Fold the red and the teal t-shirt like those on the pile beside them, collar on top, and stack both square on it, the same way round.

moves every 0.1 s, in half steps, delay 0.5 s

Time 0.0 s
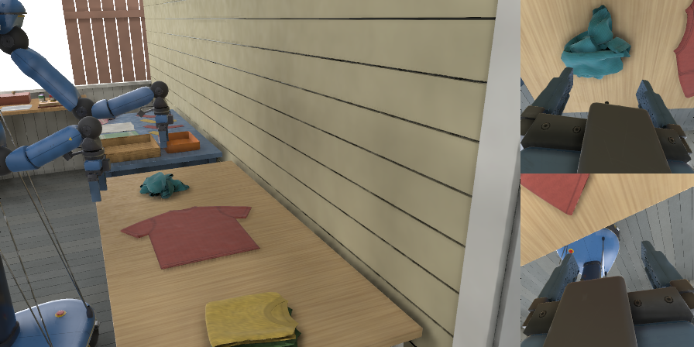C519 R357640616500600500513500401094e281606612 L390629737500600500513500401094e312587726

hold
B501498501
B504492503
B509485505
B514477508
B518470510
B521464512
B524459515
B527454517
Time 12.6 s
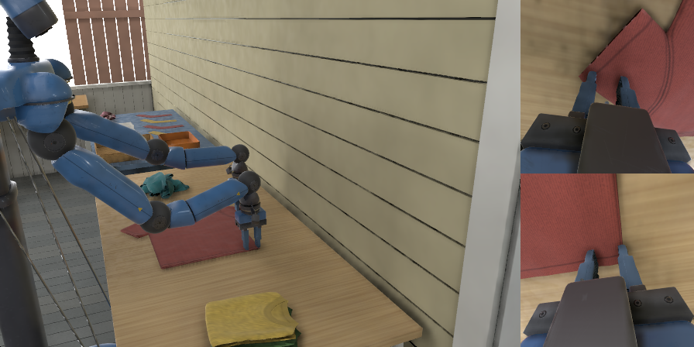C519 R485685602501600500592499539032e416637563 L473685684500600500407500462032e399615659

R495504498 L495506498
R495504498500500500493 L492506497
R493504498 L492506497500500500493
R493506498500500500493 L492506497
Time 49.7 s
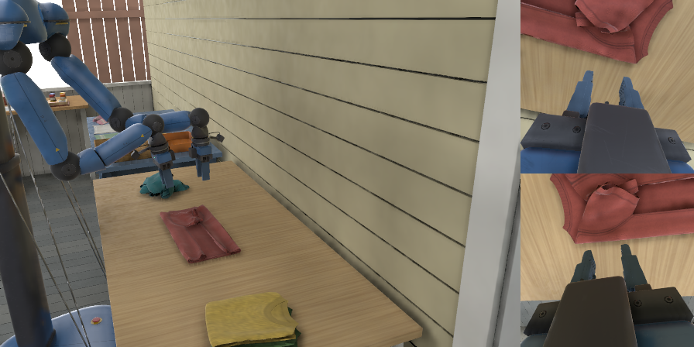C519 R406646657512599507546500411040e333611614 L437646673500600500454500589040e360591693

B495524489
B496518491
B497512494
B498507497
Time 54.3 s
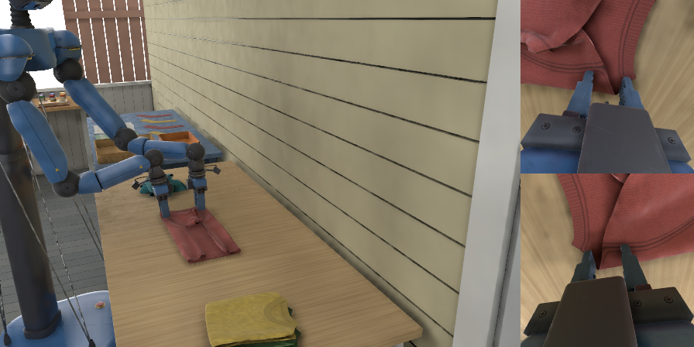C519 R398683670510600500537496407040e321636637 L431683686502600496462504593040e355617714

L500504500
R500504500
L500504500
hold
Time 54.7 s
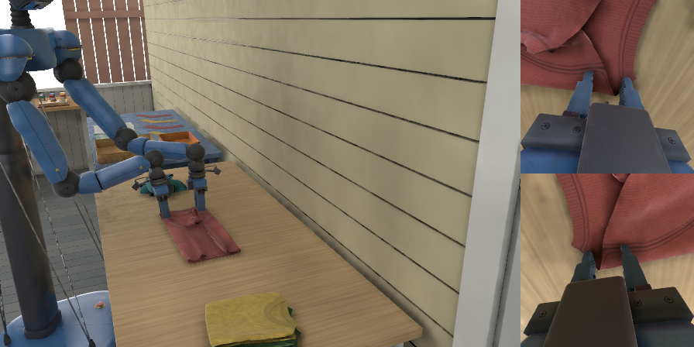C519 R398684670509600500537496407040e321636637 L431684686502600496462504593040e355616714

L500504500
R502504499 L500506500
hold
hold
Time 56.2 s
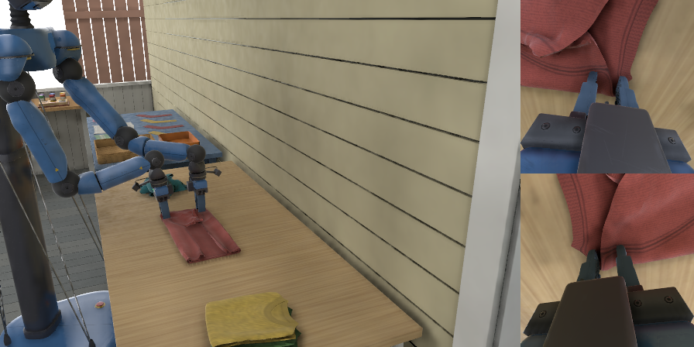C519 R399684669510599499537495407027e321636636 L432685684502600496463505593027e356615713

R499506498500500500500
R500506500501500502497 L498508501500500500497
R500508500
R500508500500500500497 L498510501501500502497
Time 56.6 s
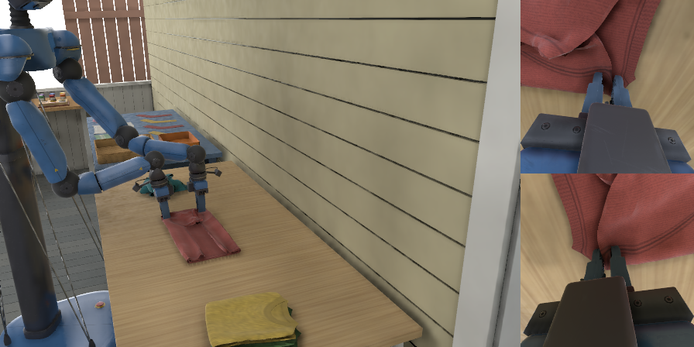C519 R400684667510600499537496407014e322636636 L433685682502600496462505593013e357614712

hold
hold
hold
hold
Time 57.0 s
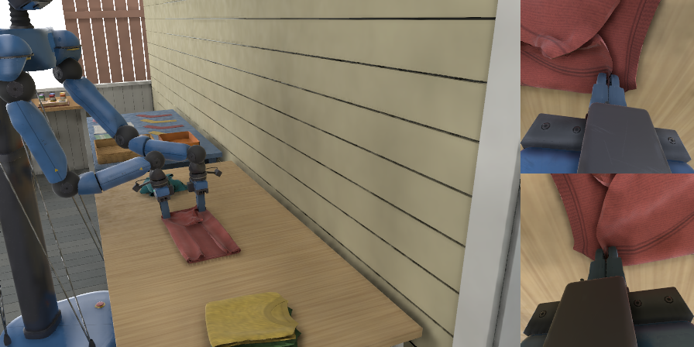C519 R400684667510600499537496407006e322636636 L433685682503600495462505592005e358614712

hold
R499498498506498500500 L500500500504500500500
R500488496512498498500 L501488497506500500500
R503474490513500495500 L503472492507500497500
R505460485513500495500 L504460488507500497500
R504454483513498495500 L505454485507500497500
R505454485514498492500 L505452485507500495500
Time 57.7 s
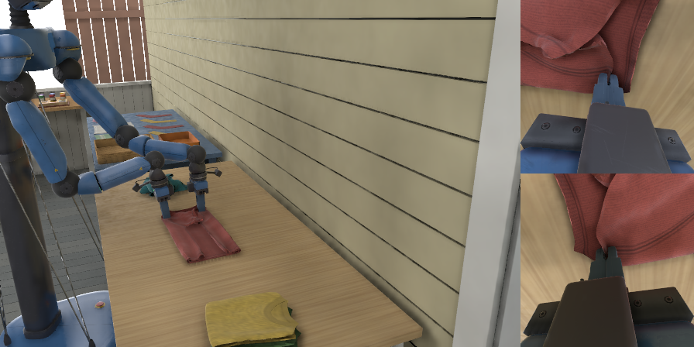C519 R400684667510599500537496407005e321636635 L433685682502600496462505592003e358613712

R505456485518498491500 L507454484508500493500
R506456483522498489500 L507456484510500492500
R507456480522500489500 L508456482510500492500
R507456480520500490500 L507456480508500493500
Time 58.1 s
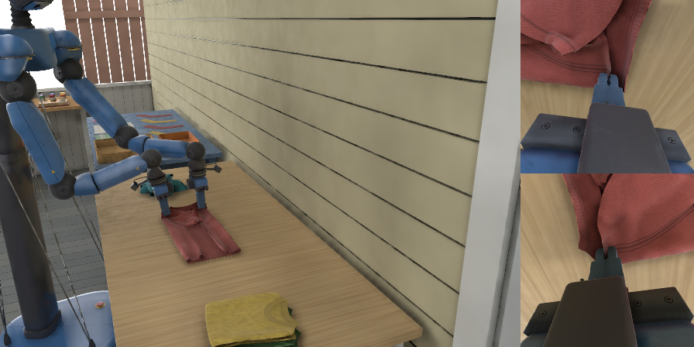C519 R401677665514599510538504408005e319637633 L433678680504600501462500593003e358613709

R507456480518498491500 L509456479506500493500
R507456480517498493500 L508456482506500493500
R509456479517500493500 L507456480506500493500
R509456479516500492500 L509456479508500493500
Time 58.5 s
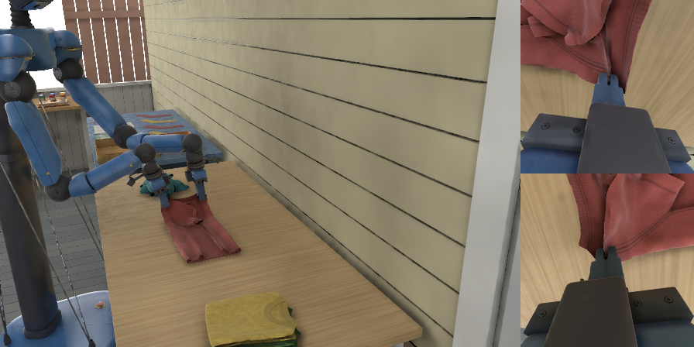C519 R402668662520595522540513409005e316638630 L435669677509599507462497593003e357612706

R507456480514498492500 L509456479506500493500
R507458480512498493500 L507458480507500495500
R507466484511500496500 L507466484505500496500
R505476490509500496500 L505478490503500497500
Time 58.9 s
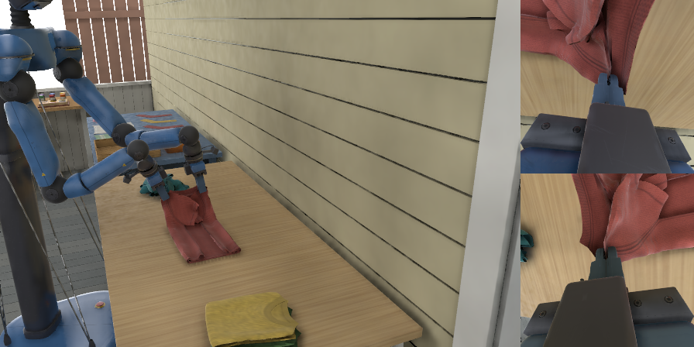C519 R404657656527589537541524412005e316638627 L437658672515598512462494592003e358608701

R502488495 L502488495
hold
hold
R498500501
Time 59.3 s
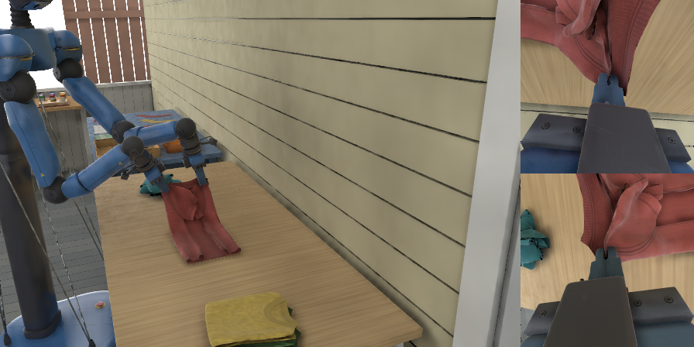C519 R406649652531583546544530415004e317638626 L439649667519597517462491592003e360605698

hold
hold
hold
hold
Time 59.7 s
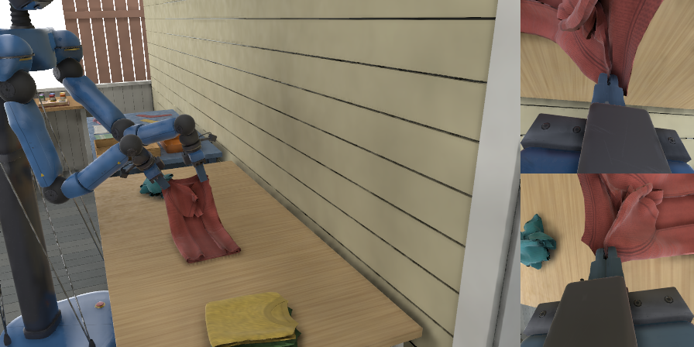C519 R406646651533581549544533416004e318637625 L439646666520596518461491592003e360603696

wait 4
L500498500
R500502500 L500502500
R500514500e500514500 L500514500e500514500
R498530501e500532500 L500530500e500532500
R498540501e500542500 L500540500e500542500
R500538500e502542499 L500538500e500540500
R500528500e502532499 L500528500e500532500
R500512500 L500512500
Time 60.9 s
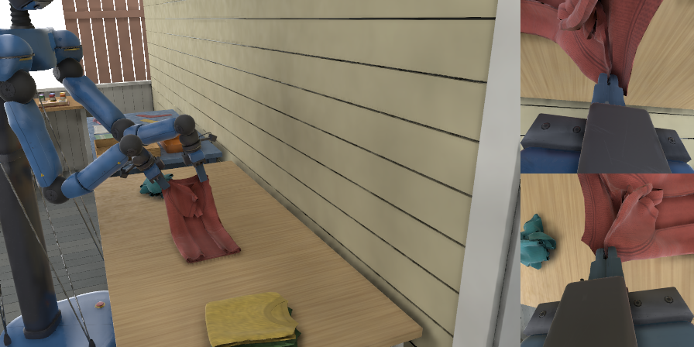C519 R406646651533581549544533416004e318637625 L439646666520596518461491592003e360603696

hold
hold
L498500501
hold
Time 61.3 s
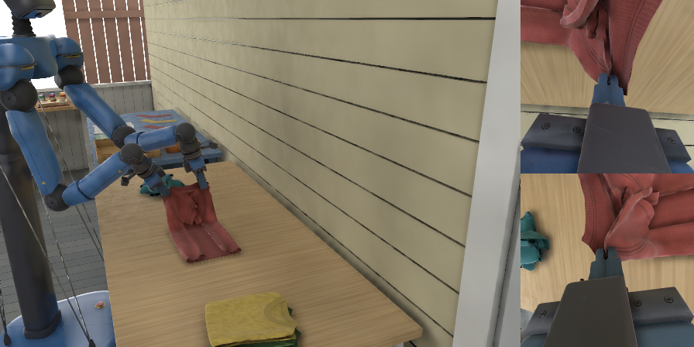C519 R406655651533581549544533416004e318647625 L439655666520596518461491592003e360613696

hold
B502496500
B506485500
B512471500
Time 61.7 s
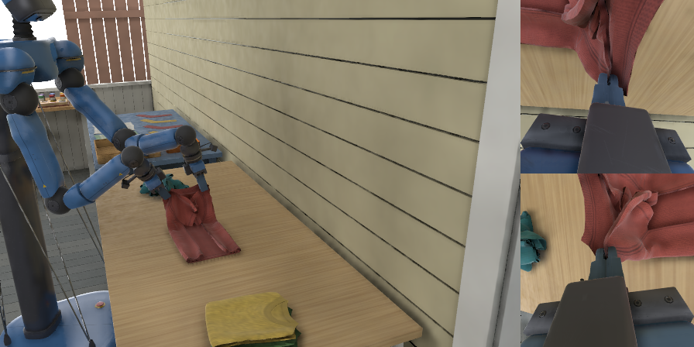C519 R406656651533581549544533416004e318647625 L439656666520596518461491592003e360613696

B517459499
B521452499
B521451499
B518458500
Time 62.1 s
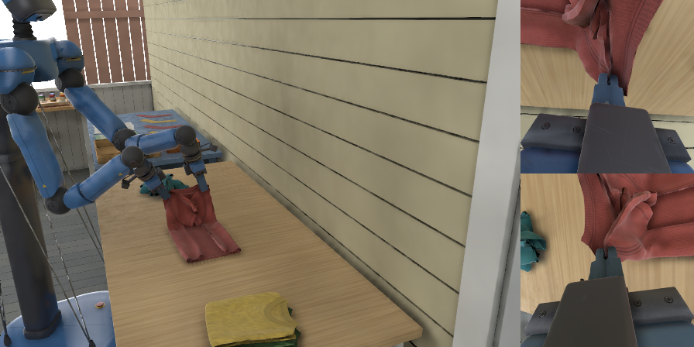C519 R407655650533581549544532416004e318647625 L440656665520596518461491592003e360613696

B513470500
B506485500
hold
hold
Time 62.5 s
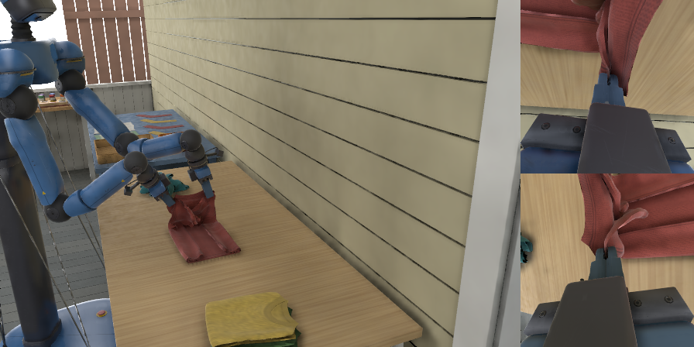C519 R415656630533581549544533416004e325647608 L448656646520596518462491592003e367613679

hold
hold
hold
hold
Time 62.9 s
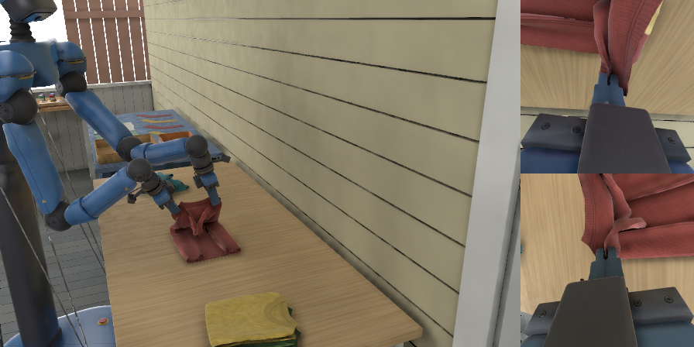C519 R420656618532581549544533416004e331647594 L453656633520596518462490592003e374613665

hold
hold
hold
hold
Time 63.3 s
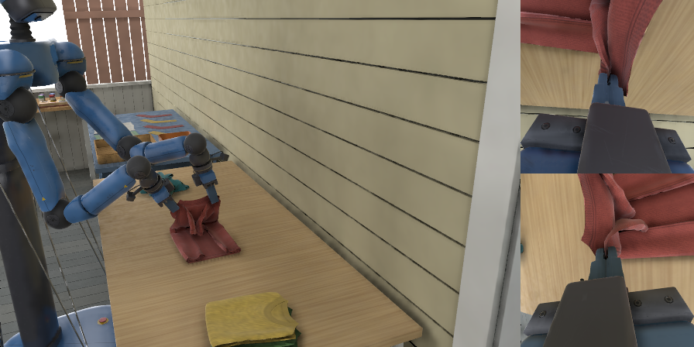C519 R420656620533581549544533416004e331647595 L452656635520596518462491592003e373613665

hold
hold
hold
hold
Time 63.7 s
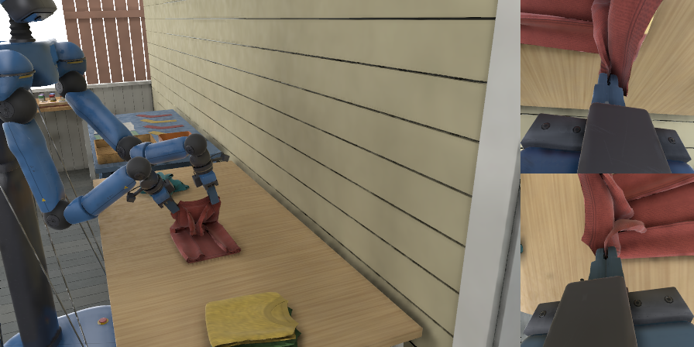C519 R420656620533581549544533416004e331647594 L453656635520596518462491592003e374613665

hold
hold
hold
hold
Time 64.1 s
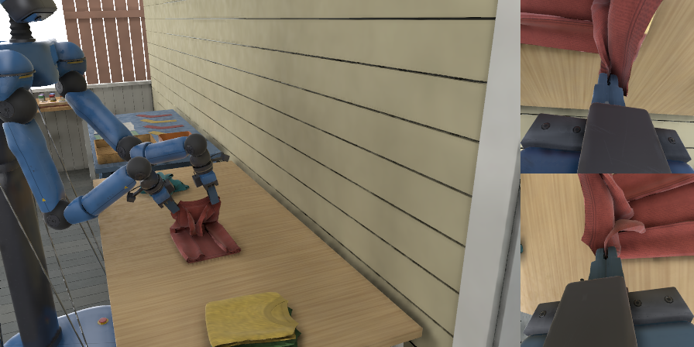C519 R420656619533581549544533416004e331647594 L453656634520596518462491592003e373613665

R499500503 L499500503 B500499500
R498500505 L498498505 B501498500
R496498506 L496498506 B502496500
R495498508 L497500508 B502495500
R495500510 L495502510 B502494500
R494500513 L494500513 B503493500
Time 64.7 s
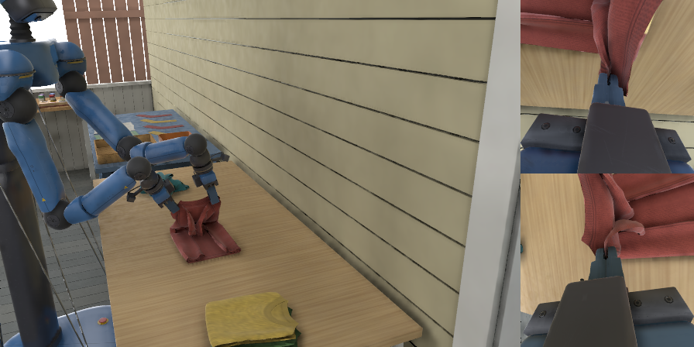C519 R420656620533581549544533416004e331647594 L453656635520596518462491592003e373613665

R491498516 L494498517 B504492500
R492500518 L493498520 B504491500
R493500520 L491500521 B504490500
R491500521 L491500521 B504489500
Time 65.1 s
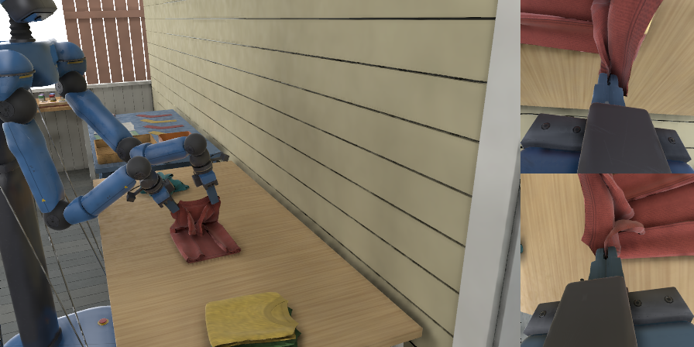C519 R420656620533581549544533416004e331647593 L453656635520596518462491592003e373615664

R489498521 L490500523 B505489500
R488498524 L488500524 B505488500
R487500528 L489500526 B506487500
R487500528 L489500528 B506486500
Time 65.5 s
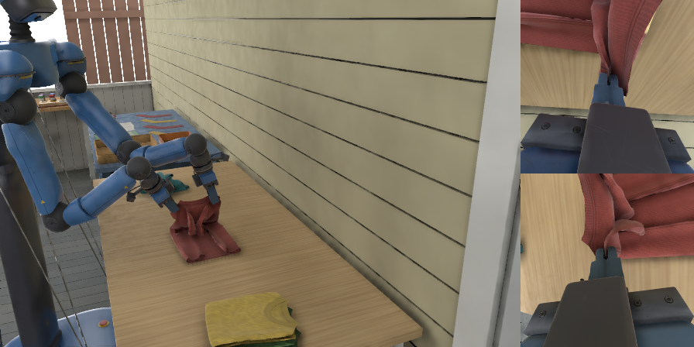C519 R420656620533581549544533416004e331648589 L453656635520596518462491592003e373618663

R489500526 L487500528 B506486500
R487500528 L487500528 B506485500
R486498529 L486500529 B506485500
R486498529 L488498530 B506485500
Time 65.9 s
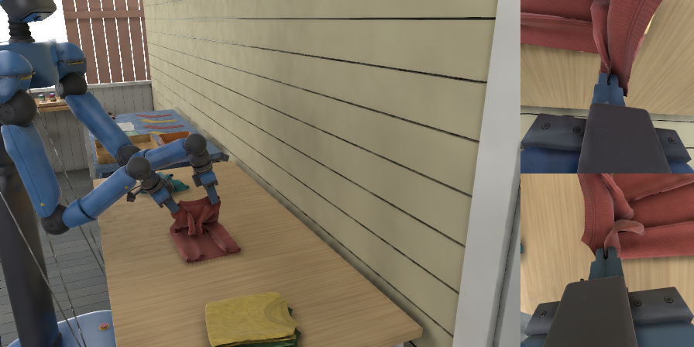C519 R420656620533581549544533416004e331648585 L452656635520596518462491592003e373622661

R486500531 L488500530 B506485500
R488500530 L487500528 B506485500
R487500528 L487500528 B506485500
R487498528 L487498528 B506486500
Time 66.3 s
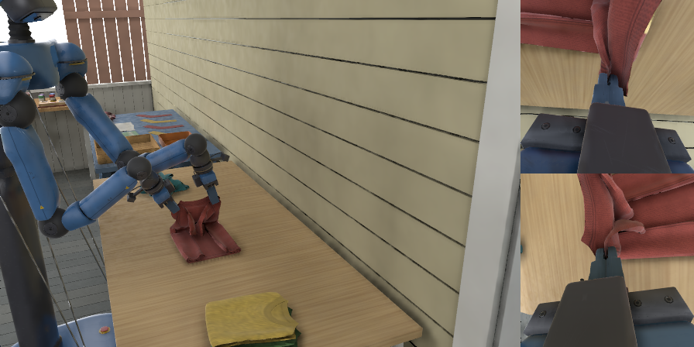C519 R420656620533581549544533416004e332648581 L453656635520596518462491592003e373625659

R487498528 L487500528 B506486500
R489498526 L489500528 B506487500
R489500526 L489500526 B506487500
R488500524 L490500523 B505488500
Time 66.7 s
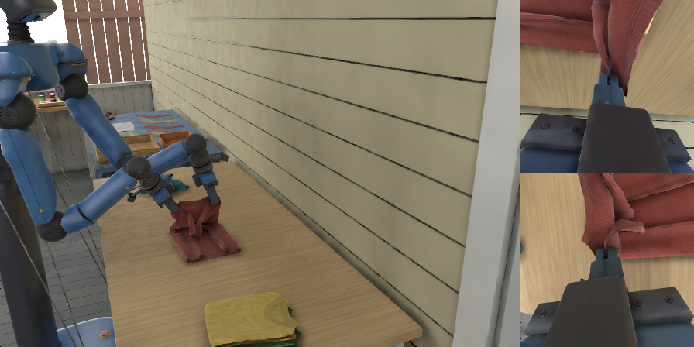C519 R420656620533581549544533416004e334648573 L453656634520596518462491592003e373630655

R489498521 L490500523 B504488500
R491498521 L491498521 B504489500
R490498519 L490498519 B504490500
R492500518 L492498518 B504492500
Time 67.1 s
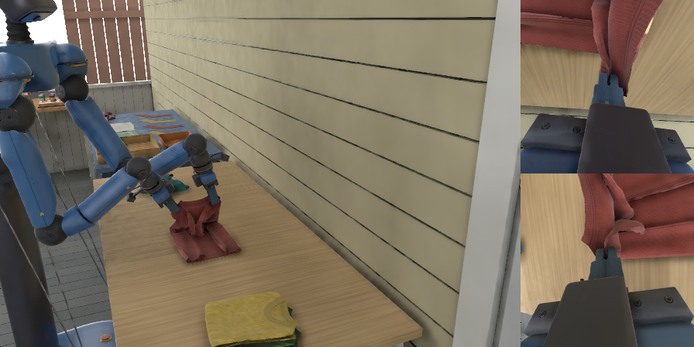C519 R420656619533581549544533416004e336649568 L453656635520596518462491592003e374632652

R495500515 L493500516 B503493500
R494500513 L496500512 B503494500
R495498510 L495500510 B502495500
R497498508 L497500508 B502496500
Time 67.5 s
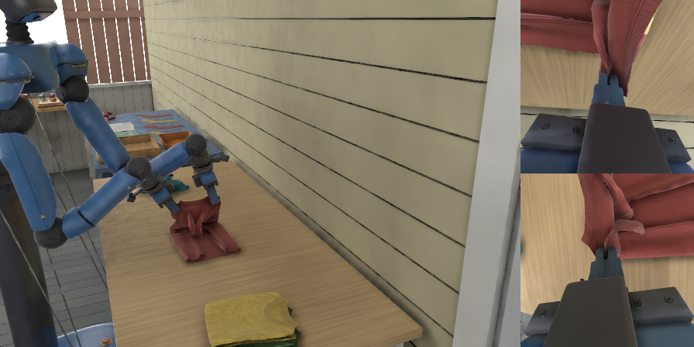C519 R420656619533581549544533416004e337649563 L453656634520596518462491592003e373634649

R496500506 L498500505
B501499500
L499498503
hold
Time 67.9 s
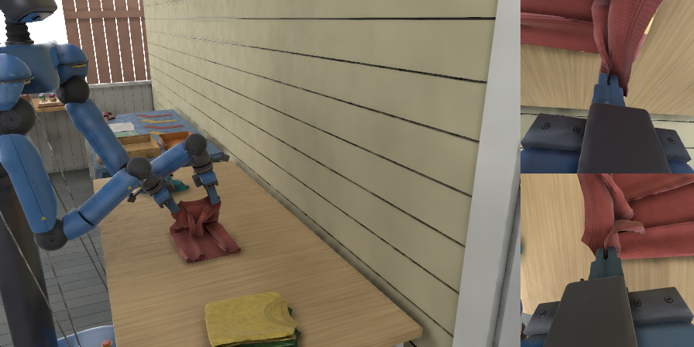C519 R420656619533581549544533416004e338649561 L453656634520596518462491592003e374635648

hold
hold
R503506492501500502500 L503506492501500502500
R507512484500498504500 L509512484501500504500
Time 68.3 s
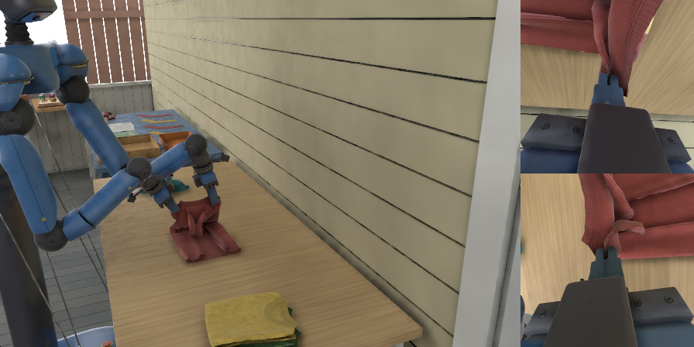C519 R420656619533581549544533416004e339649560 L453656634520596518462491592003e374635648

R512520476499498509500 L513518473502498506500
R516526468498498511500 L516524468502498506500
R517528466497498510500 L517528466503500507500
R517528466497498510500 L517528466503500507500
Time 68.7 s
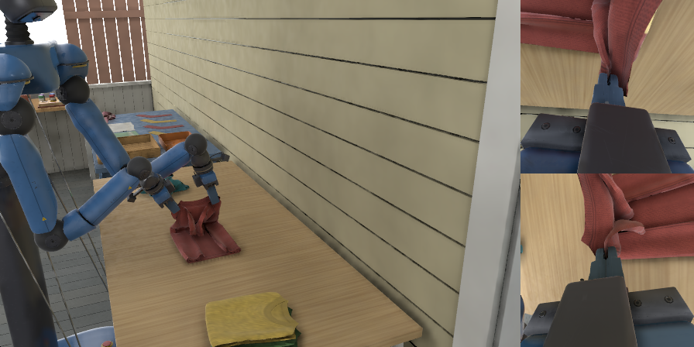C519 R420656619533581549544533416004e339649560 L453656634520596518462491592003e374635648

R515528466498498511500 L517526466503498507500
R515528466498498511500 L517528466503498507500
R515528466498496511500 L515528466504500505500
R517528466497496510500 L515526466504500505500
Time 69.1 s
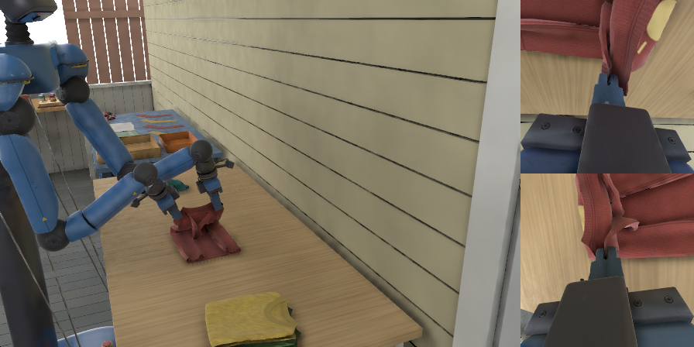C519 R424662612526584548543535416004e341648560 L456662627514597520462487591003e378632644

R515528466497498510500 L517526466504500505500
R515528466496498512500 L517528467504498505500
R516528468496498512500 L517528466504498505500
R516528468498498511500 L515526466504500505500
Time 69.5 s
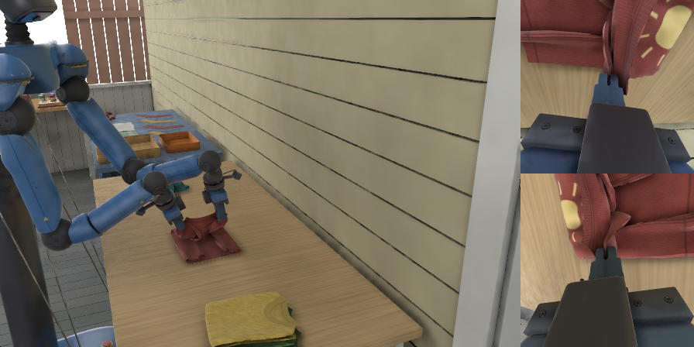C519 R427668605517586547541537417004e345648560 L460668620509597523461482590003e383626639

R513522473499498509500 L511522474504500505500
R508514482498498507500 L508516482
R503508490
hold
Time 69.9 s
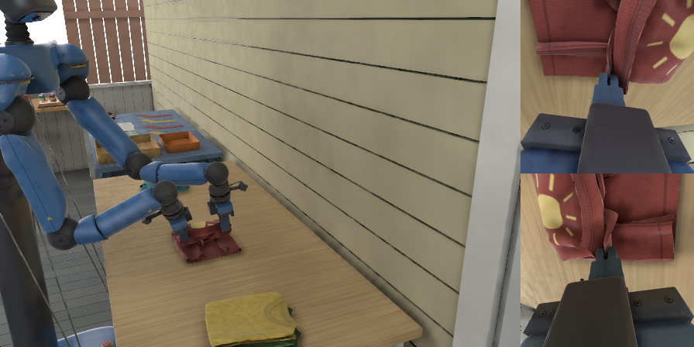C519 R431675597509589546539539417004e350647559 L464675612504596527461477589003e390617632

L500500500
L500500500
hold
hold
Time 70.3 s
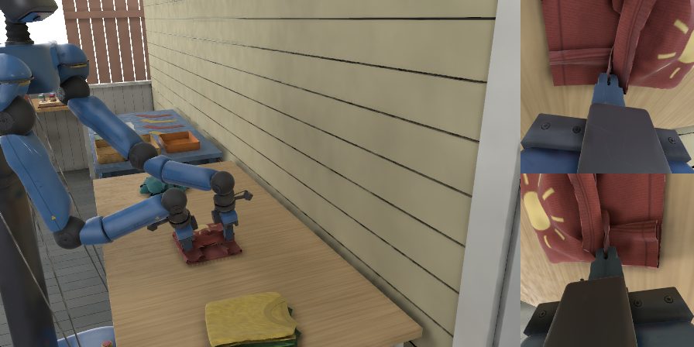C519 R433679593503589545538540417004e354646559 L466678608502596529462474589003e395609628

hold
hold
hold
hold
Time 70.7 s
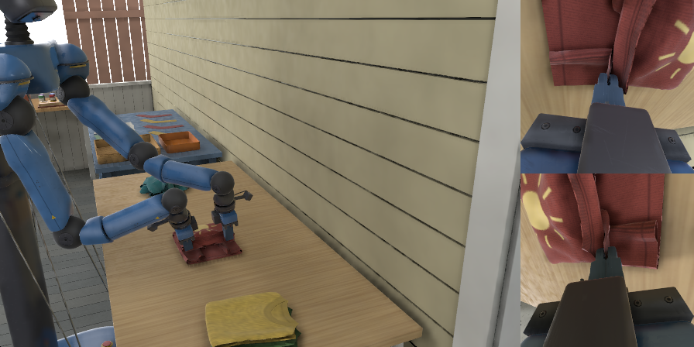C519 R433679593504589545538540417004e354646559 L466678608502596528462474589003e395610628

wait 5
R499498498497500499524 L502498499498500501525
R501496497492500497500 L501498497493500498500
R502498495487502494500 L502498495490502495500
R503500490483502494500 L501500491490502495500
R506502487483502494500 L505500485489502494500
R510502481483502494500 L505504481488502492500
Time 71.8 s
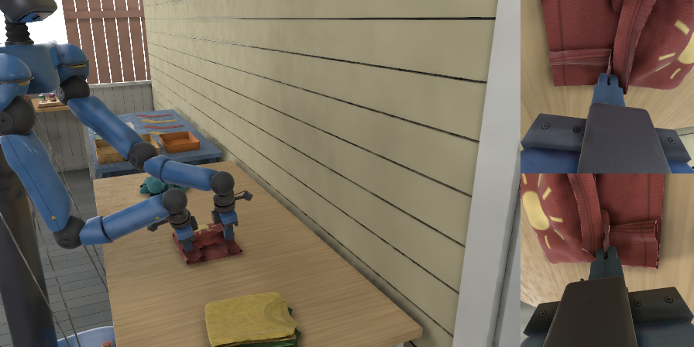C519 R433678593504590544538539416004e354646559 L466678608502596528462475589003e395609628

R513502478483502496500 L506504476491500493500
R512502476483500496500 L509502473491500493500
R512504476483500496500 L509502473489502494500
R512502476485502495500 L507504474491502493500
